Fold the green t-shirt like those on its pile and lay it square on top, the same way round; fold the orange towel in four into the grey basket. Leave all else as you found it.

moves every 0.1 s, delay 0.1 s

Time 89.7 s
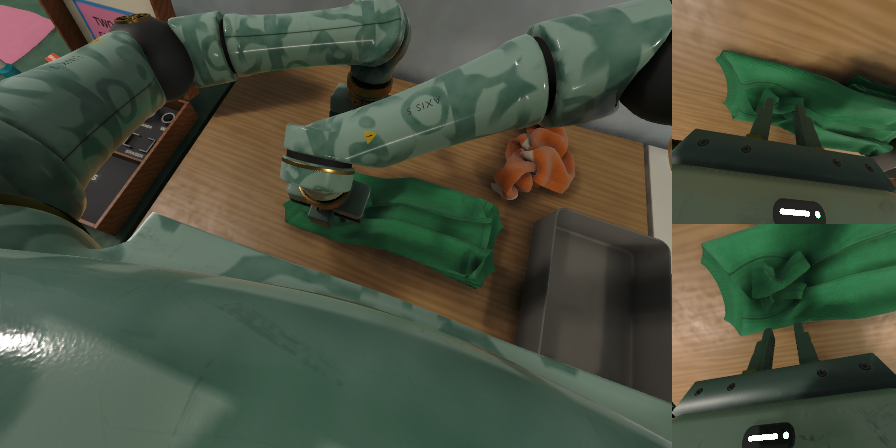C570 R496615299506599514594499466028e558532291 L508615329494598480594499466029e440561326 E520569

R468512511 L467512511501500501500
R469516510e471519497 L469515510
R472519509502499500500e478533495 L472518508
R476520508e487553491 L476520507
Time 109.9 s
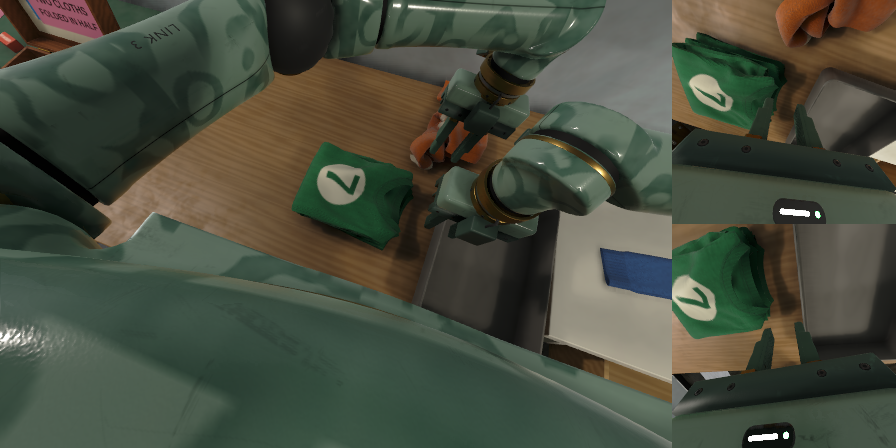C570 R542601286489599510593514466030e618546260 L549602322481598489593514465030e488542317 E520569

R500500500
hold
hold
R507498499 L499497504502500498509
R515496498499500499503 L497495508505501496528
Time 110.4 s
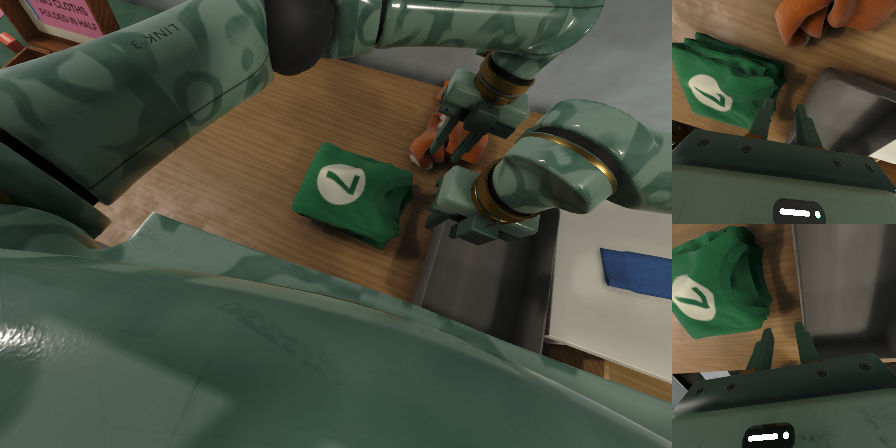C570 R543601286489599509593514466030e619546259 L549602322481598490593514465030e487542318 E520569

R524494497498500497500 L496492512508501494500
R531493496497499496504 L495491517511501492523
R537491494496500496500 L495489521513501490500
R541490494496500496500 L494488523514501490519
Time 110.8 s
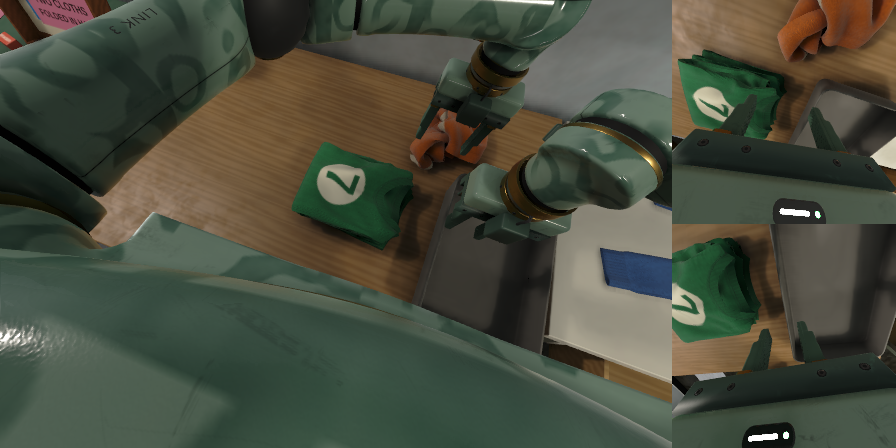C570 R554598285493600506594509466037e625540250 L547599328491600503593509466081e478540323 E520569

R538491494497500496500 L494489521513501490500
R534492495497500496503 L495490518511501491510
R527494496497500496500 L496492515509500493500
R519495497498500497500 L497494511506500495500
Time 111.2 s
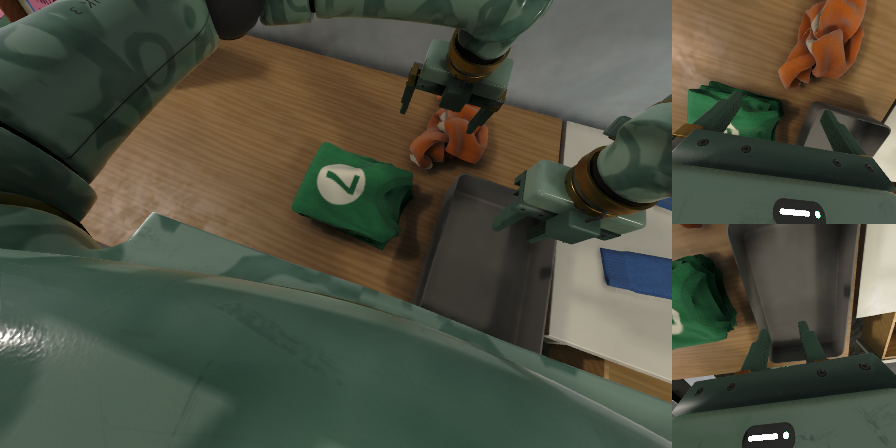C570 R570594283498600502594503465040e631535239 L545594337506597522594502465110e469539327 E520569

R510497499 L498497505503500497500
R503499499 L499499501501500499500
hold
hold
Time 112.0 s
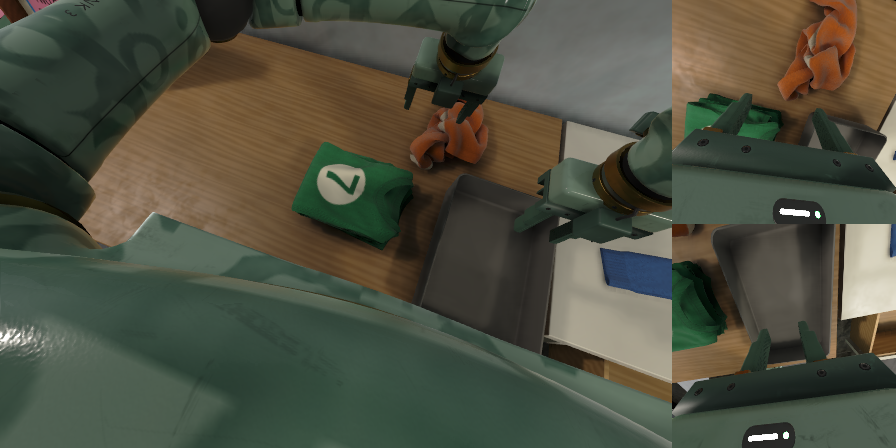C570 R574594282500600500594500466040e631534238 L545598341508597524594501466085e468542327 E520569

L504528508497500501500
L504530509497500501494
L504532508497500501500
L504533507
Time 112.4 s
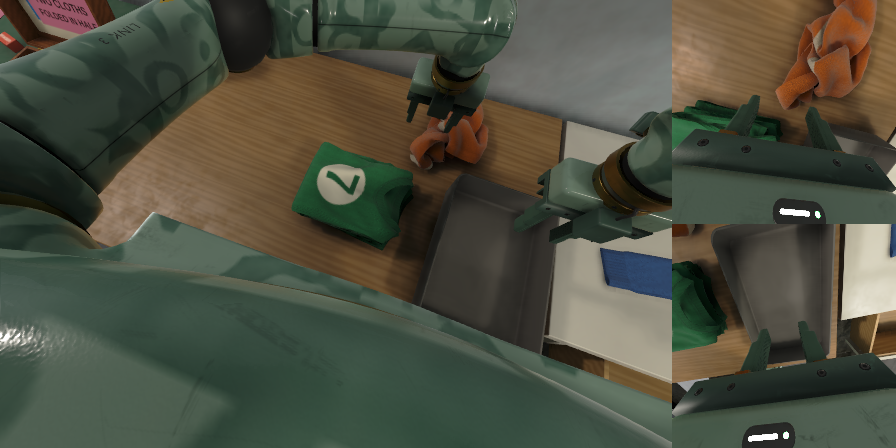C570 R574594282500600500594500466040e631534238 L547611345506598519594501466065e473550324 E520569

L503532505499500500500
L502531504500500500497
L502530504
L502527503
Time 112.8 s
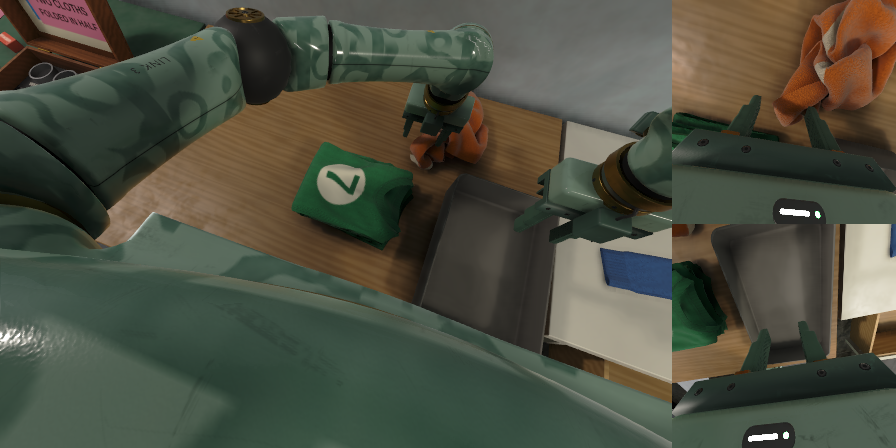C570 R574594282500600500594500466040e631534238 L549625347506598518594501466062e477558320 E520569

L501521502
L500515501
L500507501
hold
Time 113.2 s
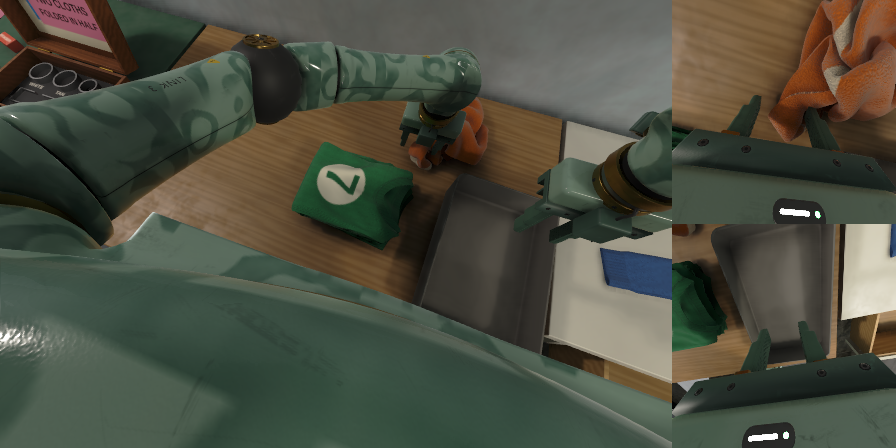C570 R574594282500600500594500466040e631534238 L549632348506598518594501466062e478561318 E520569

L499501500
L499501500500500500500
L499501500500500500485
hold
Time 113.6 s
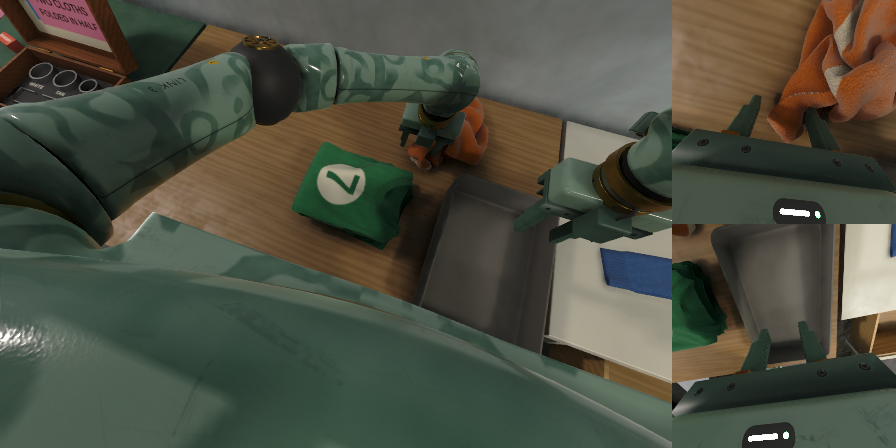C570 R574594282500600500594500466040e631534238 L549632348507598518594500465047e478561318 E520569

L499500500500500501497
L499500500
hold
hold
L499500500500500500490
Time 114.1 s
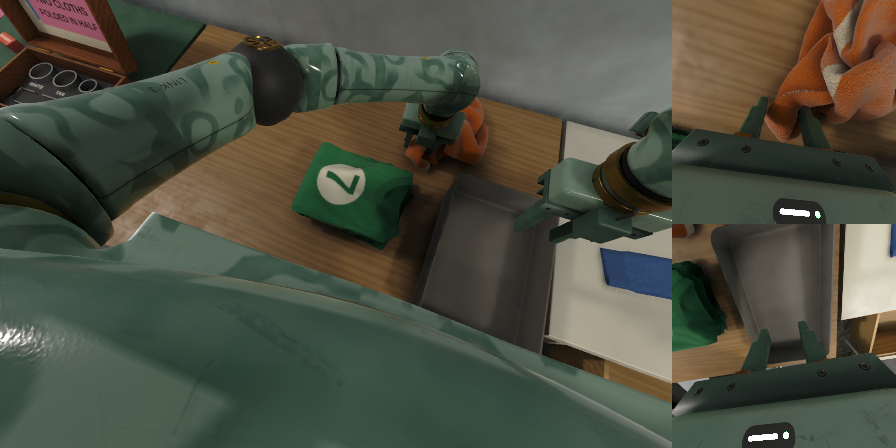C570 R574594282500600500594500466040e631534238 L549632348506598518594501465045e478561318 E520569

L499500500500500500490
L499500500500500500495
hold
hold
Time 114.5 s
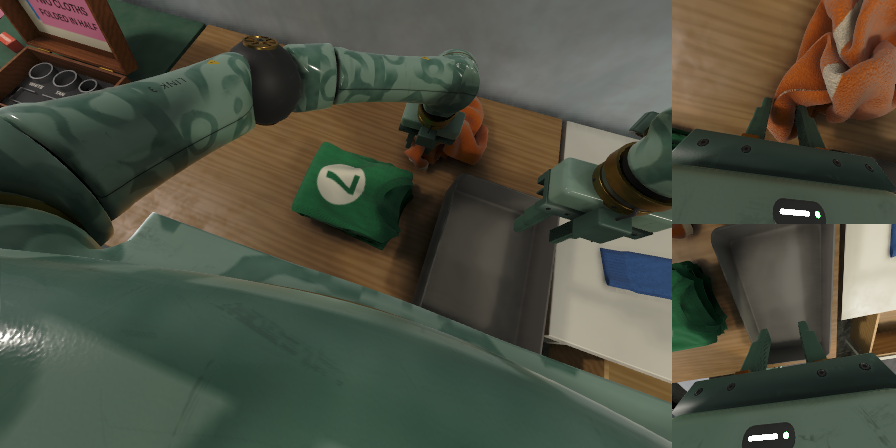C570 R574594282500600500594500466040e631534238 L549632348507598518594500465030e478561318 E520569

hold
L500500500500500500490
L500500500500500500490
L500500500500500500493
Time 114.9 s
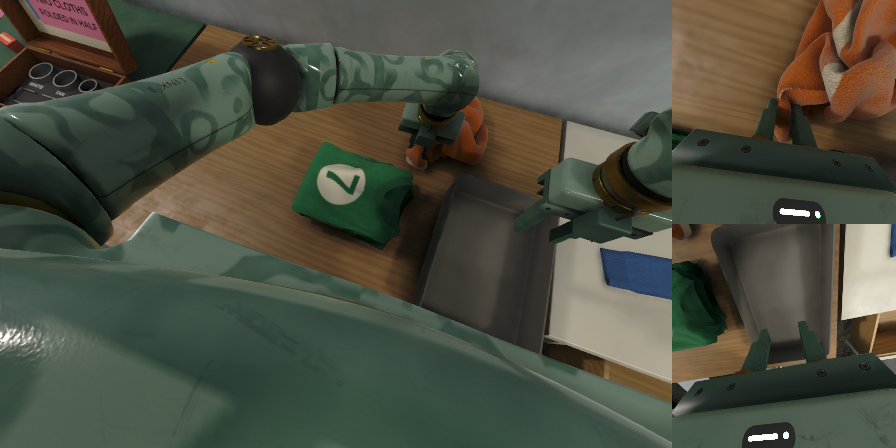C570 R574594282500600500594500466040e631534238 L549632348507598518594500465020e478561318 E520569

hold
hold
hold
L499500499500500501492
L499500499500500500492
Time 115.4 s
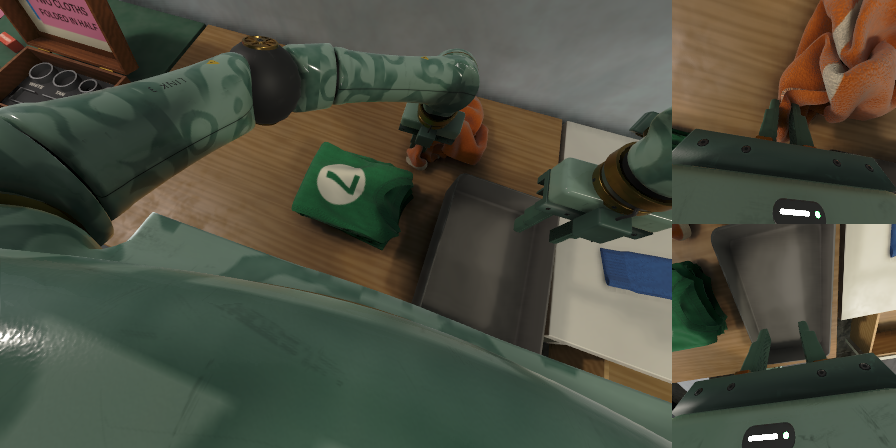C570 R574594282500600500594500466040e631534238 L549632348506598518594501465010e478561318 E520569

L500500500500500500495
L500500500500500500495
L500500499500500500495
hold
hold
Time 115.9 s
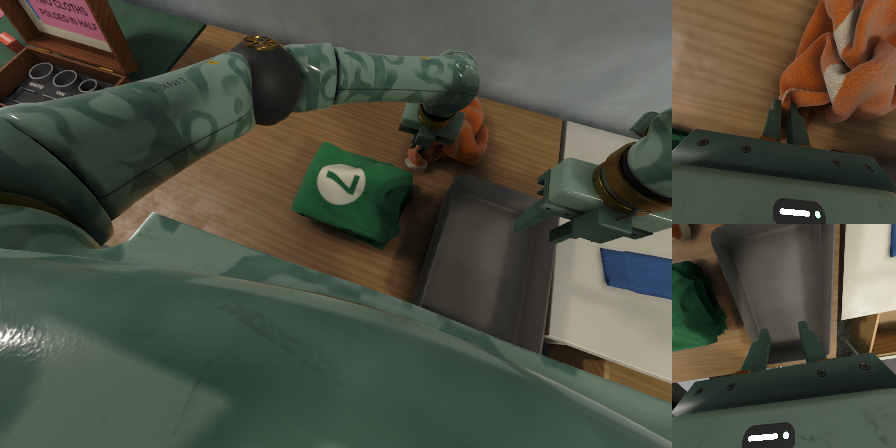C570 R574594282500600500594500466040e631534238 L549632348506598518594500465009e478561318 E520569

L500500500
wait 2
L501492502501499500500
L501483505503499499500
L501474509504500498500
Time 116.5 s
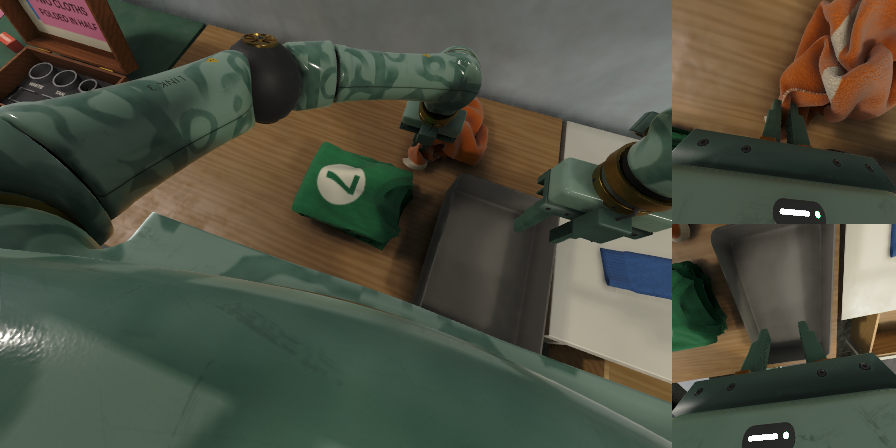C570 R574594282500600500594500466040e631534238 L549629349507598520594501466009e477560319 E520569

L502466512505500498500
L502460512506500498500
L501456513507500497500
L500454513508499497500e491475511
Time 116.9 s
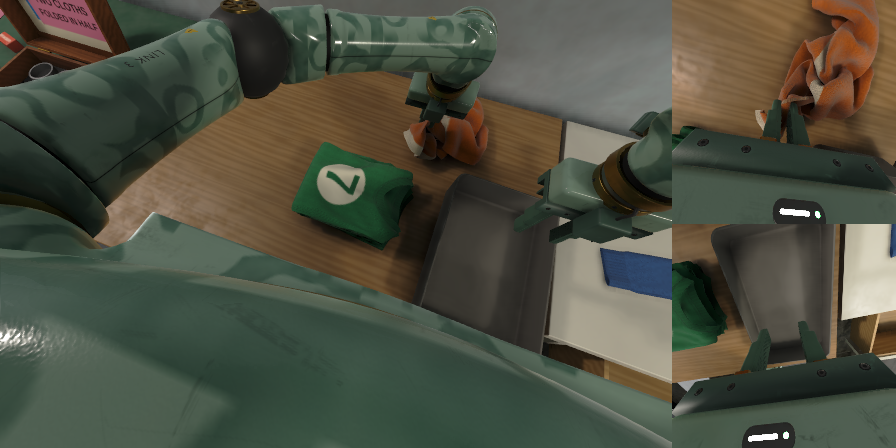C570 R574594282500600500594501466040e631534238 L550612354511595529594500465009e474552323 E520569

L499454513508499497500e491474510
L498454511509500497500
L498454510510500496500
L497453511511500496500
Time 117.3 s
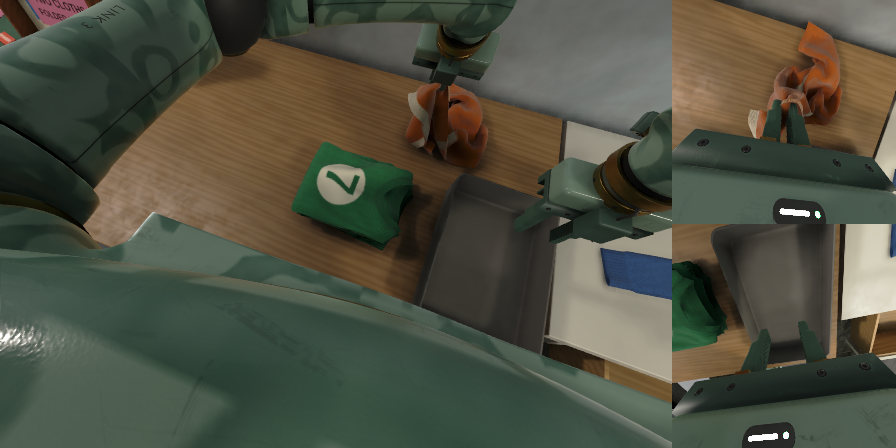C570 R574593282500600500594501466040e631534238 L549592359515590542594500466009e469541327 E520569

L496454511511500496500
L495454510511500496500
L494454509511500496500
L492454509511500497500
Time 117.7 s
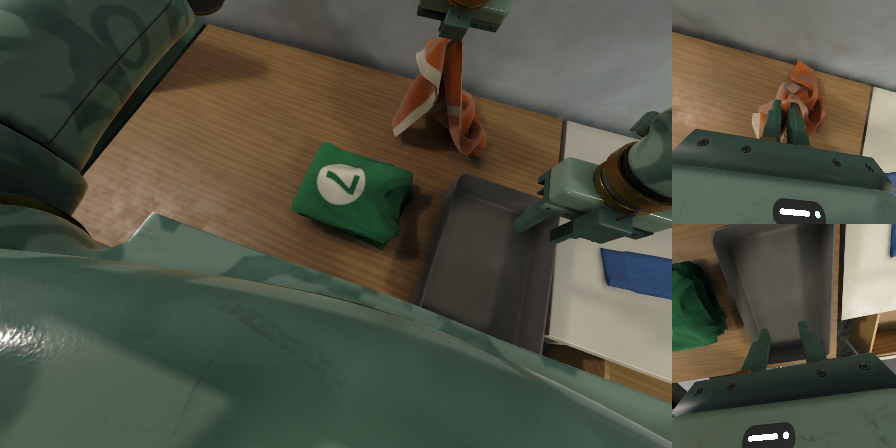C570 R574593282500600500594501466040e631534238 L547572364521580556594500465009e464532329 E520569

L490454508510499496500
L489455507510499496500
L487456507510500496500
L485456508510500497500
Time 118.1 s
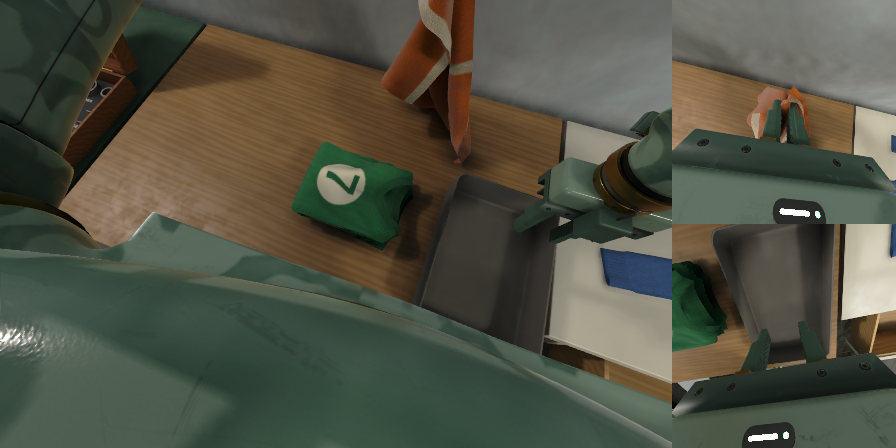C570 R574593282500600500594501466040e631534238 L542552367525570567594500466009e457524330 E520569

L483456508510500496500e481479500
L482457509511500496500e479483500
L481458509510500496500e480485499
L481461508509500497500e482489499
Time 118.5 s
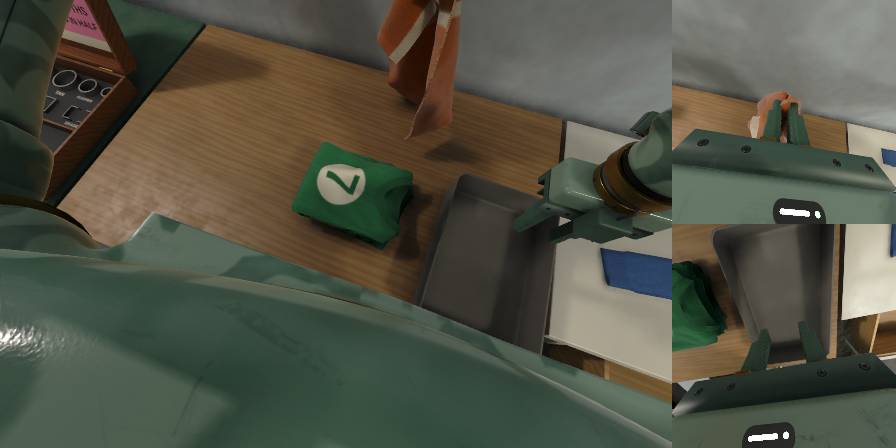C570 R574594282500600500594500466040e631534238 L535534371529557577594500465009e448517330 E520569

L482465506509500497500e483492499
L485474505507499498500e485495499
L489481504504499498500e491495499
L494490501502500499500e493497499
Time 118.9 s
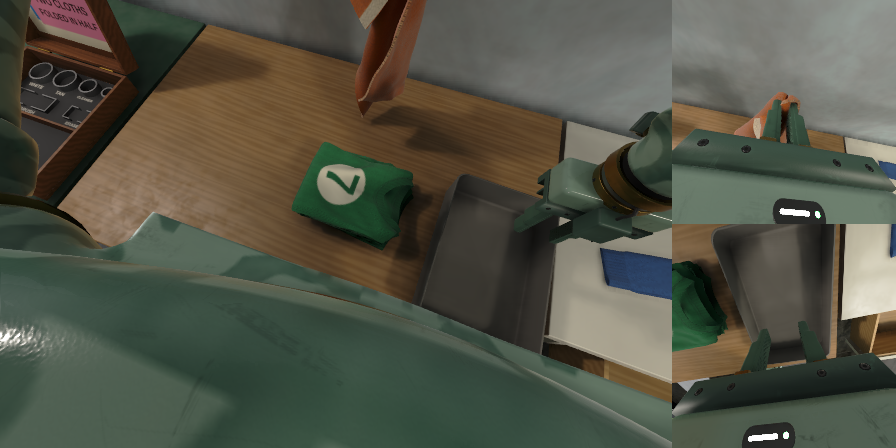C570 R574593282500600500594500466040e631534238 L528521374530548582594500466009e442514330 E520569

Re500503499 L499497500
hold
hold
E500498
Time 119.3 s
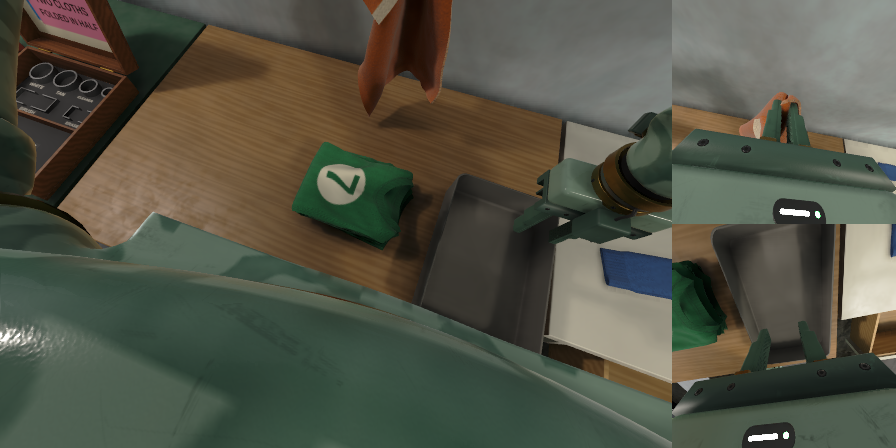C570 R574594282500600500594500466040e631535238 L528521374530548583594500466009e441514330 E520569

E498481
E495452
E492422
E490405
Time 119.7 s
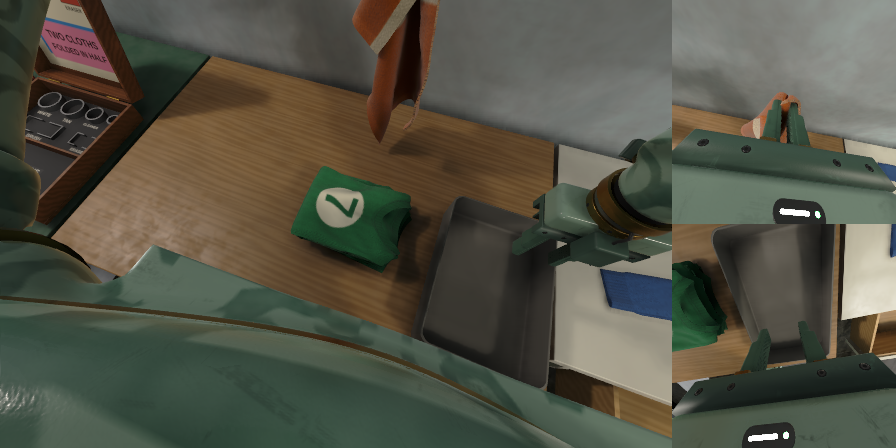C560 R573597280500600500594500467040e631538237 L526524371529548583594500467009e440517326 E519559

E491409
E493435
hold
hold
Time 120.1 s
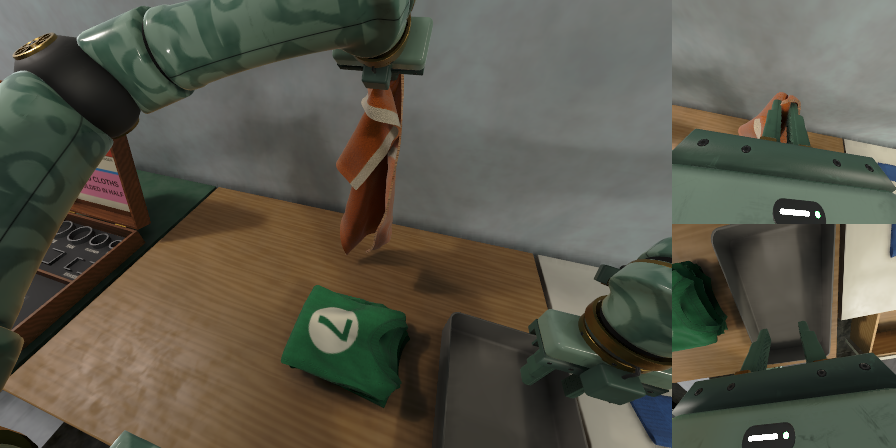C542 R572603278500600500595500470040e631545237 L521531368526548584595500470009e437523320 E517541

hold
hold
hold
hold
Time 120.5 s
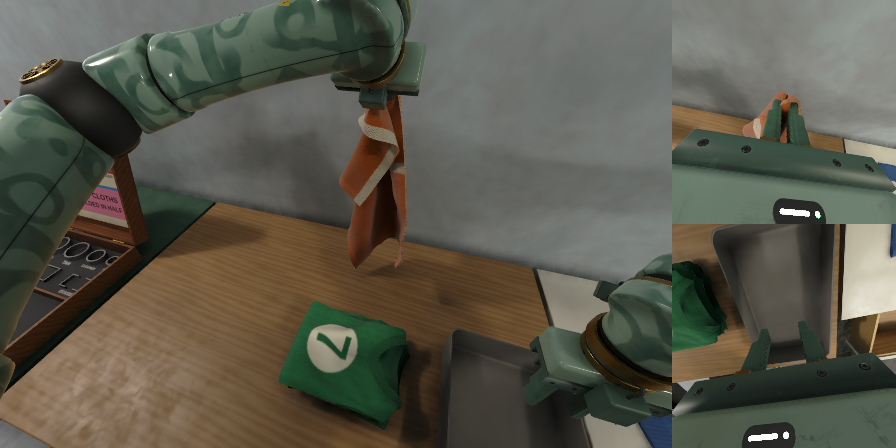C541 R571604278500600500595500470040e631545237 L521531368526548584595500470009e437524319 E517540

hold
hold
hold
hold
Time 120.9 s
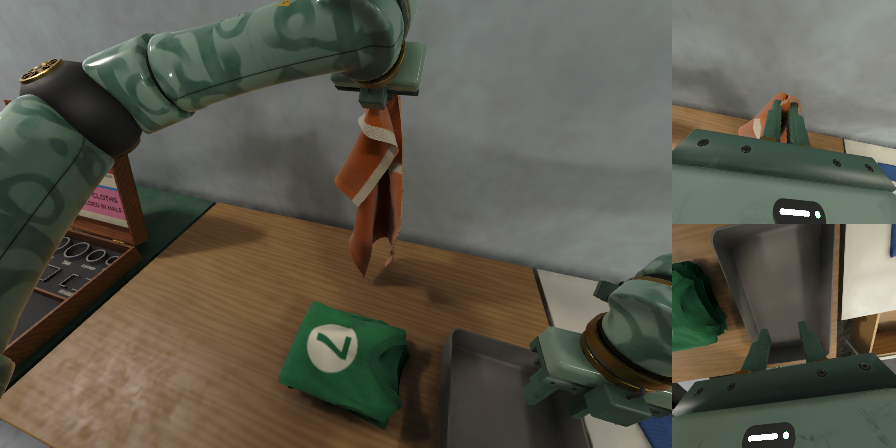C541 R571604278500600500595500470040e631545237 L521531368526548584595500470009e437524319 E517540

hold
hold
hold
hold
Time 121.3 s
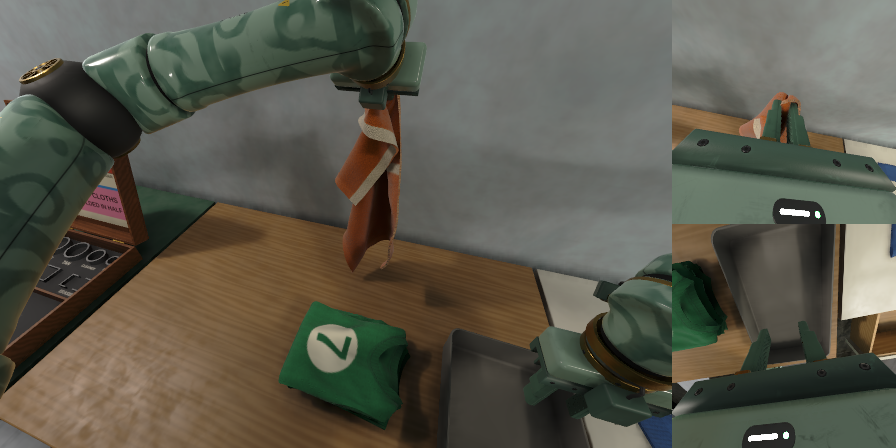C541 R571604278500600500595500470040e631545237 L521531368526548584595500470009e437524319 E517540

hold
hold
hold
hold
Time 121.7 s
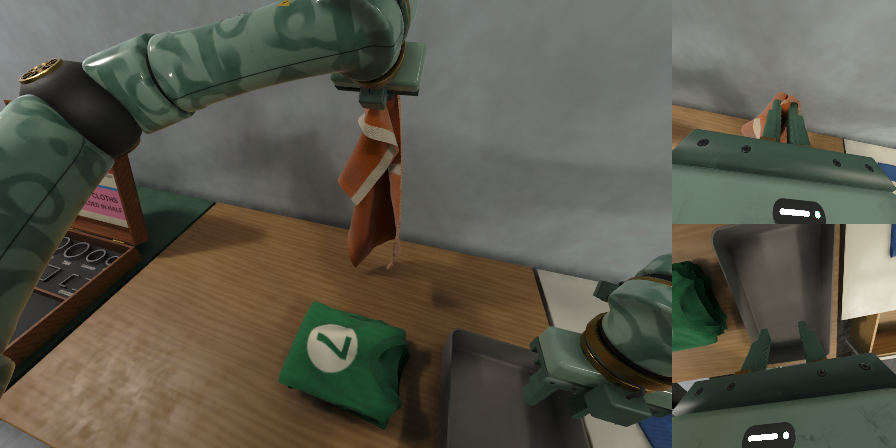C541 R571604278500600500595500470040e631545237 L521531368526548584595500470009e437524319 E517540

hold
hold
hold
hold
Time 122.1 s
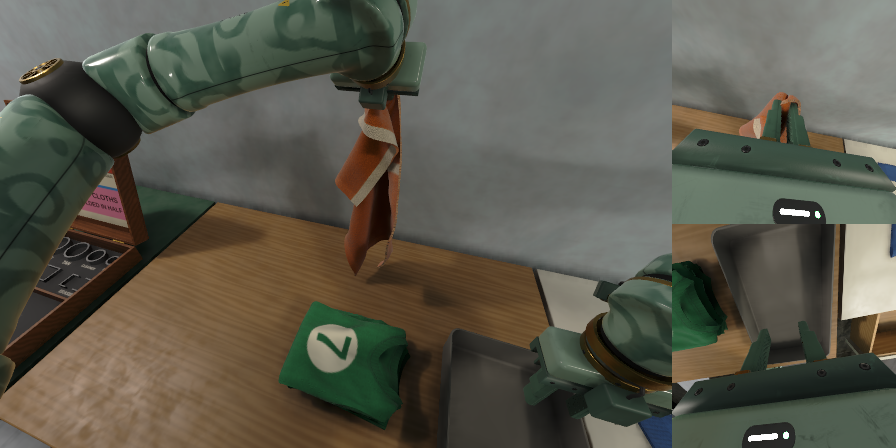C541 R571604278500600500595500470040e631545237 L521531368526548584595500470009e437524319 E517540

hold
hold
hold
hold
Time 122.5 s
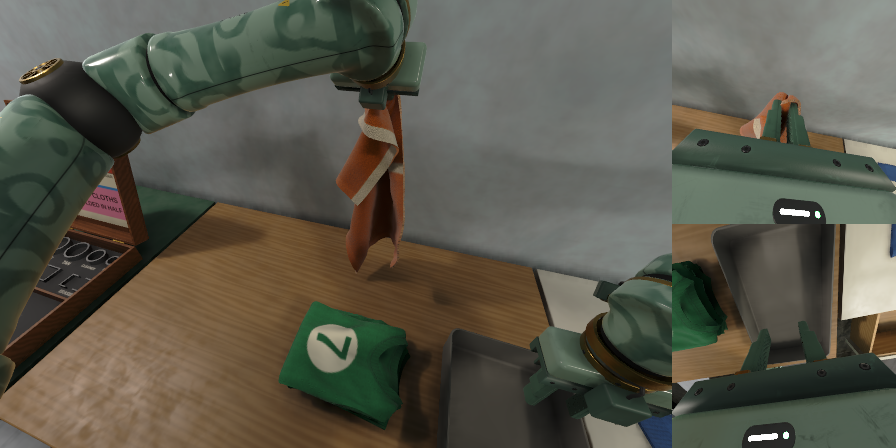C541 R571604278500600500595500470040e631545237 L521531368526548584595500470009e437524319 E517540

hold
hold
hold
hold
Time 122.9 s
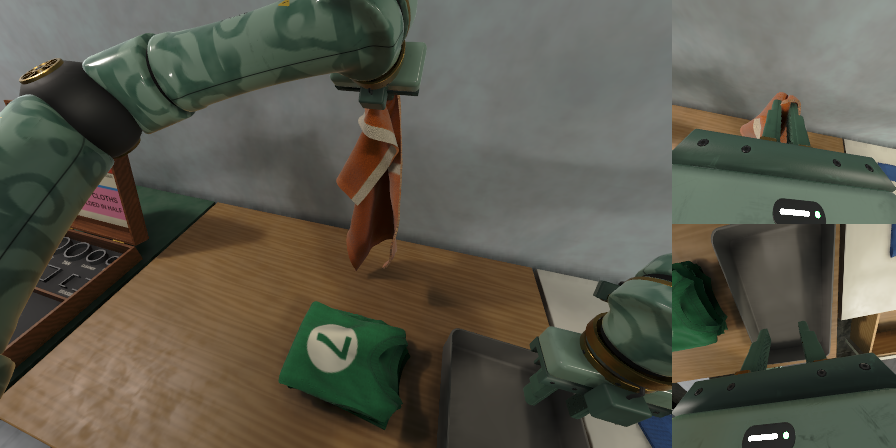C541 R571604278500600500595500470040e631545237 L521531368526548584595500470009e437524319 E517540

hold
hold
hold
hold
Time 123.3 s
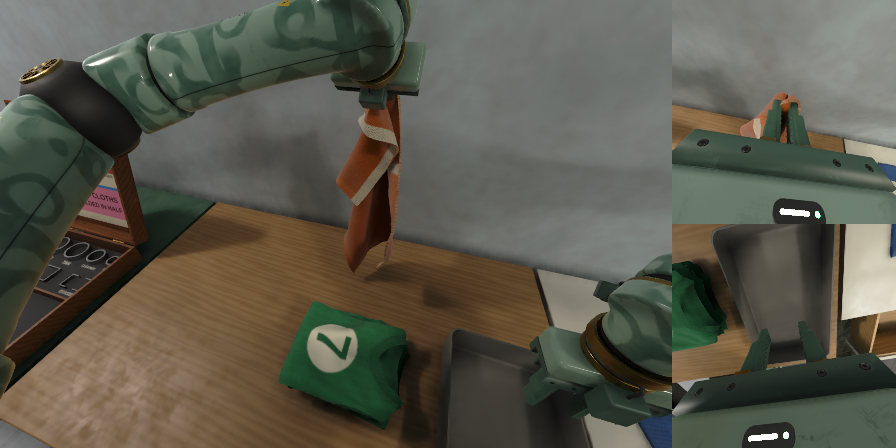C541 R571604278500600500595500470040e631545237 L521531368526548584595500470009e437524319 E517540

hold
hold
hold
hold
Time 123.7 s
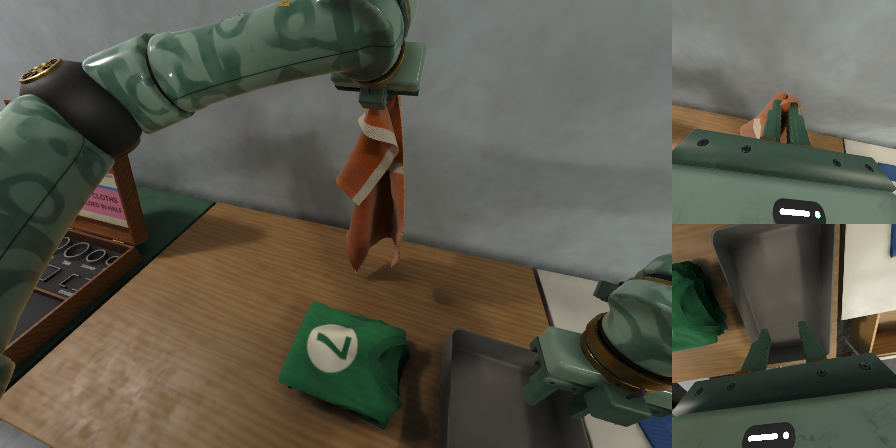C541 R571604278500600500595500470040e631545237 L521531368526548584595500470009e437524319 E517540

hold
hold
hold
hold
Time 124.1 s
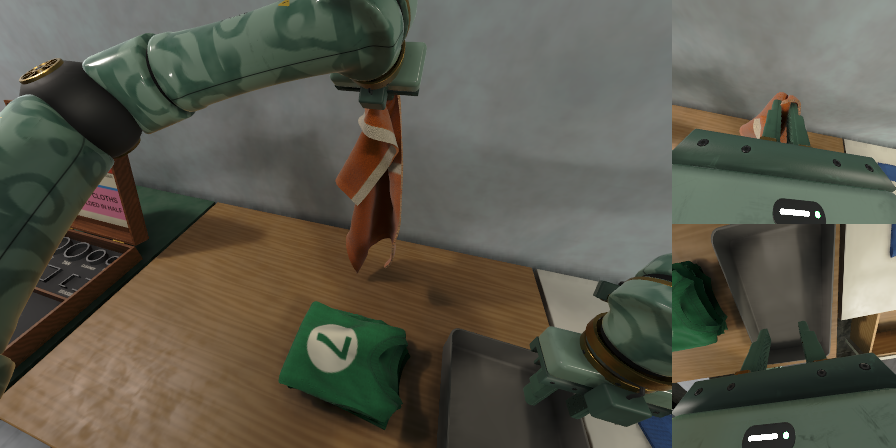C541 R571604278500600500595500470040e631545237 L521531368526548584595500470009e437524319 E517540

hold
hold
hold
hold
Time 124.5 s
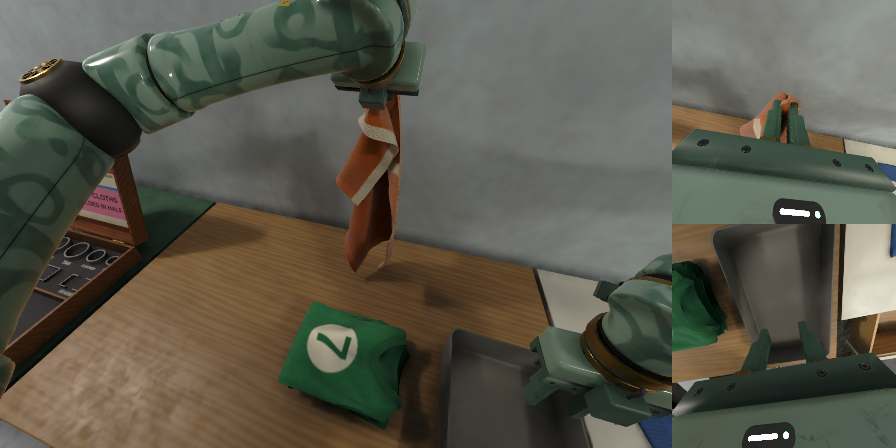C541 R571604278500600500595500470040e631545237 L521531368526548584595500470009e437524319 E517540

hold
hold
hold
hold
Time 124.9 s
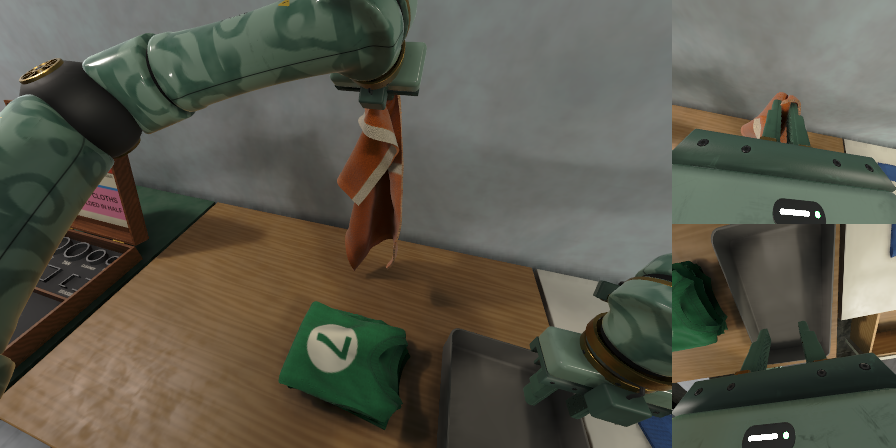C541 R571604278500600500595500470040e631545237 L521531368526548584595500470009e437524319 E517540

hold
hold
hold
hold
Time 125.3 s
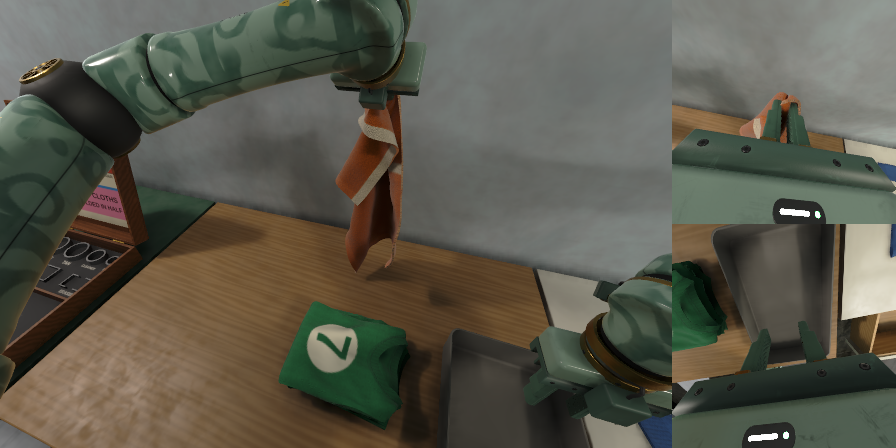C541 R571604278500600500595500470040e631545237 L521531368526548584595500470009e437524319 E517540

hold
hold
hold
hold
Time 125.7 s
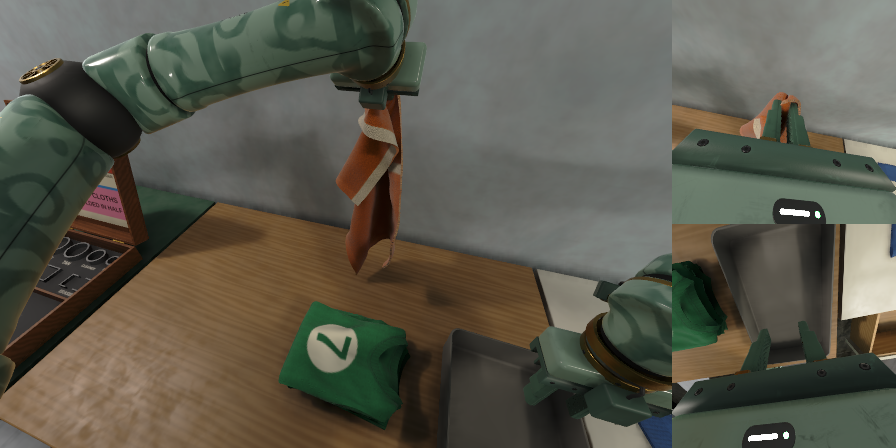C541 R571604278500600500595500470040e631545237 L521531368526548584595500470009e437524319 E517540

hold
hold
hold
hold
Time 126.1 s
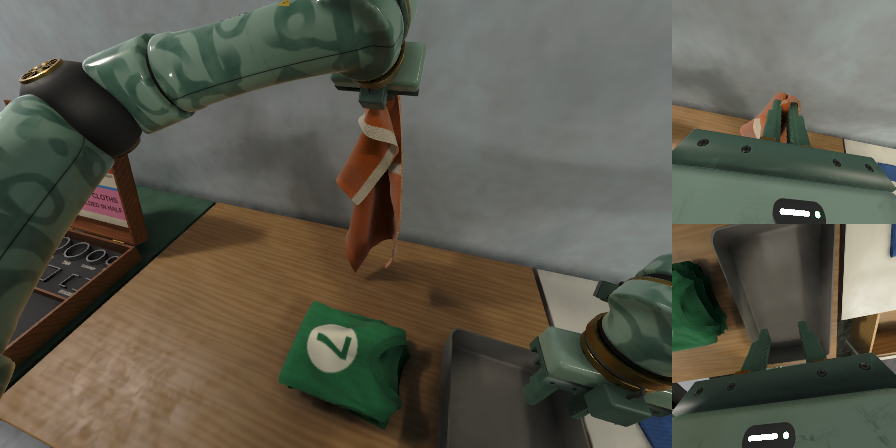C541 R571604278500600500595500470040e631545237 L521531368526548584595500470009e437524319 E517540

hold
hold
hold
hold
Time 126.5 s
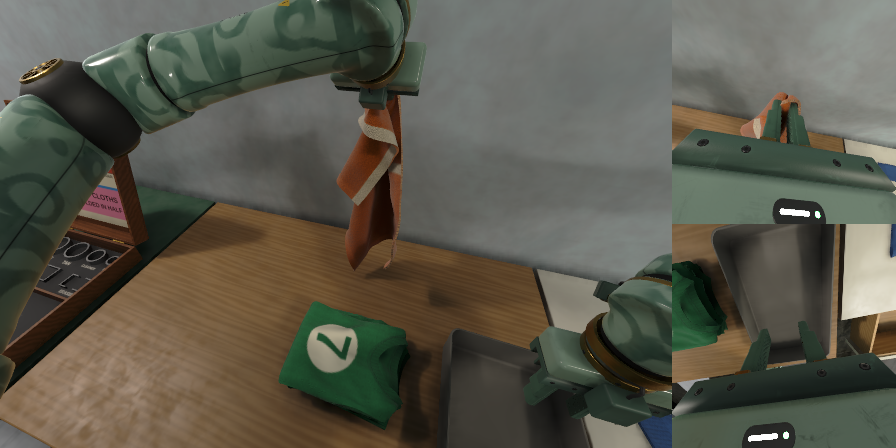C541 R571604278500600500595500470040e631545237 L521531368526548584595500470009e437524319 E517540

hold
hold
hold
hold
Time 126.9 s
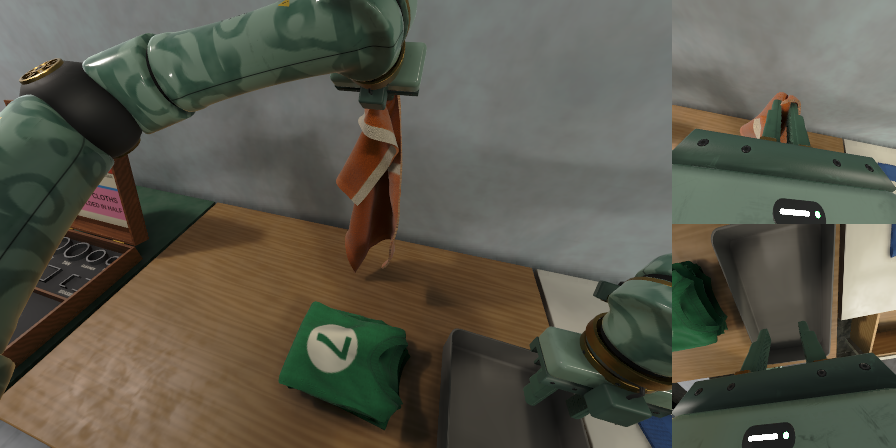C541 R571604278500600500595500470040e631545237 L521531368526548584595500470009e437524319 E517540

hold
hold
hold
hold
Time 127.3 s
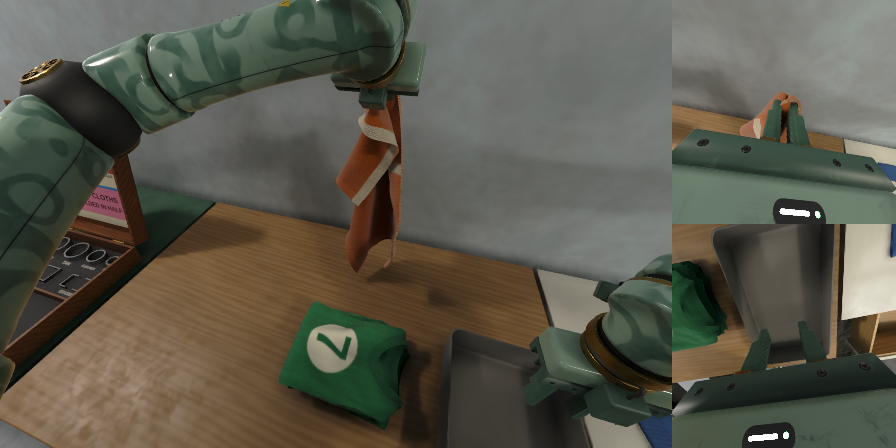C541 R571604278500600500595500470040e631545237 L521531368526548584595500470009e437524319 E517540

hold
hold
hold
hold
